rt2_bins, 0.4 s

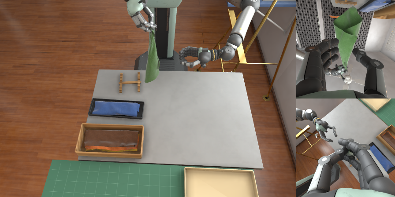R 643 -35 1211, 33 56 -76, 82 -57 -7, 0, tips 0 -2 143, 23 -8 143, 0 11 150, -23 -5 143. L 622 132 987, 9 -99 -12, 100 9 1, 34, tips 0 26 145, 23 -25 146, 0 -25 146, -23 -25 146. Base. Camera 1451 35 1870, -54 -7 -84, -7 100 -4

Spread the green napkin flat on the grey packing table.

0 128 128 128 128 127 130 255 128 128 128 128 128 128 128 128 128 128 128 128 128 128 128 128 128 128 188 128 128 128 128 128 128 128 128 128 128 128 128 128 128 128
